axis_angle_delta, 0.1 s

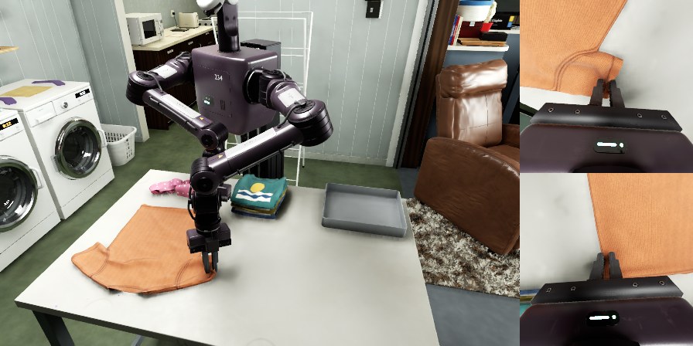R 336 176 818, 27 10 -96, 51 -86 5, 9. L 479 340 814, 12 9 -99, -90 43 -7, 11. Base. Camera 876 902 1513, -63 -59 -51, -68 74 -1

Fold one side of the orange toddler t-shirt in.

right position: 0.1 0.1 -0.3; gripper: 0.8
left position: -0.1 0.1 -0.4; rotation: 0.55 0.77 0.33 0.3; gripper: 1.1
base: 0.0 0.0 0.0
